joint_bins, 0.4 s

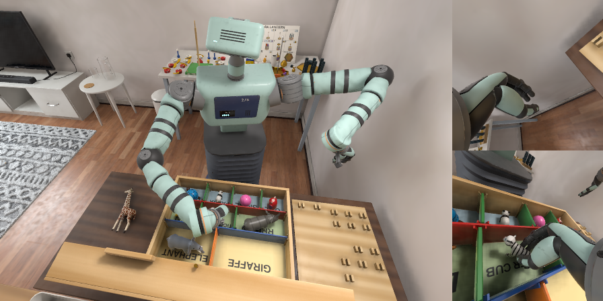R joints 75 37 -65 68 -101 107 69, 489 -100 51, -20 -13 -97, -54 84 0, 12, tips 13 25 104, 20 50 105, 6 50 105. L joints 111 95 -113 131 -142 132 -82, 333 405 160, -25 -3 -97, 13 -99 0, 15, tips 13 -25 104, 20 -53 105, 5 -53 105. Torso joints 192. Base. Camera 881 -86 818, -70 4 -71, 6 100 -1

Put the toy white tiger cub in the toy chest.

127 127 127 126 128 127 127 0 128 128 128 128 128 128 128 128 128 128 128 128 128 128 128 128 48 128 128 128 128 128 128 128 128 128 128 128 128 128
